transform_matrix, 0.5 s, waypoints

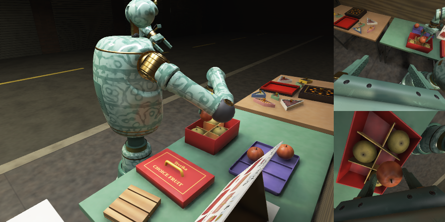R 363 -175 152, -6 15 -99, -91 40 11, 70. L 367 363 418, 51 -58 -63, -82 -56 -13, 110. Base. Camera -275 -1036 637, 38 83 -41, 91 -42 -1
right matrix: -0.410 -0.910 -0.058 0.363 -0.905 0.398 0.148 -0.175 -0.111 0.113 -0.987 0.152; gripper: 0.070
left matrix: 0.277 -0.816 0.507 0.367 -0.585 -0.562 -0.584 0.363 0.762 -0.135 -0.634 0.418; gripper: 0.110
base: 0.000 0.000 0.000

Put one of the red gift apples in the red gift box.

right matrix: -0.402 -0.913 -0.063 0.364 -0.910 0.391 0.139 -0.175 -0.102 0.114 -0.988 0.094; gripper: 0.065
left matrix: 0.277 -0.816 0.507 0.367 -0.585 -0.562 -0.584 0.363 0.762 -0.135 -0.633 0.418
